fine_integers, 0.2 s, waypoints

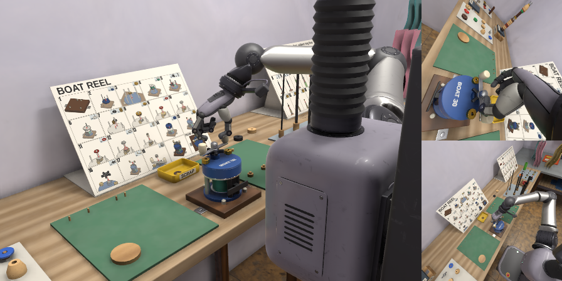R 410 -127 139, 0 0 -100, 53 85 0, 13, tips 15 21 91, 14 58 92, 5 36 63, -8 34 56. Base. Camera -158 409 429, 69 -64 -35, -69 -72 -5
40985,-12664,13923,8675,30174,-26,1336,1455,2108,9084,1447,5773,9170,506,3636,6262,-836,3374,5601,0,0,0

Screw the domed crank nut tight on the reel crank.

40973,-12661,12474,8695,30168,-36,1306,1461,2099,9086,1446,5771,9202,503,3623,6236,-819,3373,5566,-2,-9,-2
